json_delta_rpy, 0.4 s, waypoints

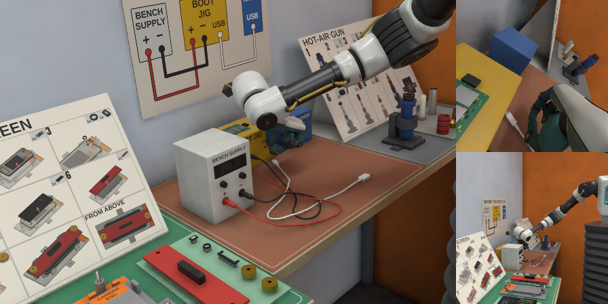R 173 -648 35, 1 -10 -99, -93 -37 3, 0, tips 17 40 105, 20 52 108, 7 44 64, -10 42 57, -22 41 52. Base. Camera 561 348 514, -23 -89 -40, -95 28 -9

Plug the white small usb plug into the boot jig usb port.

{"arm": {"position": {"x": 7.2, "y": -11.9, "z": -17.1}, "rotation": {"roll": -2.8, "pitch": -2.6, "yaw": 15.5}, "grip": 0.14, "thumb": {"thumb_x": 0.2, "thumb_y": -13.4, "thumb_z": 1.8}, "index": {"index_x": -2.3, "index_y": 15.1, "index_z": -0.2}, "middle": {"middle_x": 0.0, "middle_y": -0.5, "middle_z": 10.6}, "ring": {"ring_x": 0.0, "ring_y": -1.3, "ring_z": 7.5}, "little": {"little_x": 0.6, "little_y": -1.7, "little_z": 4.8}}, "base": {"forward": -0.2, "left": -0.1, "turn_left": 0.0}}
